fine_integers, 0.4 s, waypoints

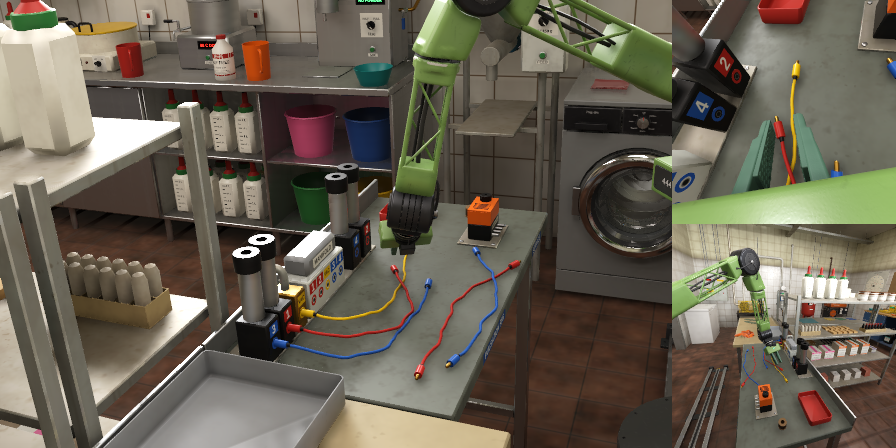R 777 -181 60, -9 -70 -71, -99 13 0, 25. Base. Camera 1205 1421 845, -16 -91 -39, -98 20 -7
77725,-18062,5959,16305,-18543,6762,2524,0,0,0

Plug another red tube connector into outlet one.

77373,-17786,6559,16233,-18409,6651,2524,-5,0,-2
